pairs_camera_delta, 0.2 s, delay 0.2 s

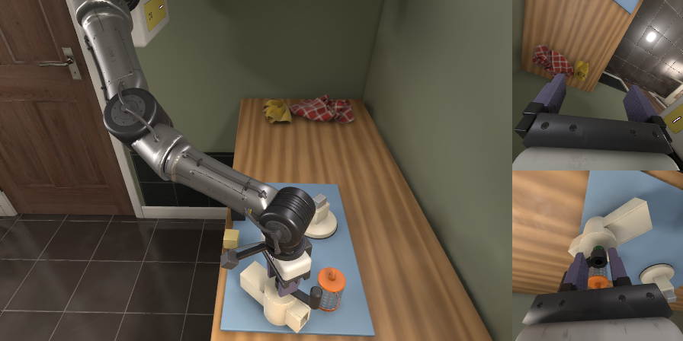R 51 210 622, 0 79 62, -42 -56 71, 35. L 102 -557 913, -3 87 48, -96 11 -25, 94. Camera 679, 0 -79 -61

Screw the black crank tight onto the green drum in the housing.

R: position x=-1 y=+0 z=+1 rotation rx=+0.0 ry=+0.1 rz=+0.1 | L: position x=+0 y=+0 z=+0
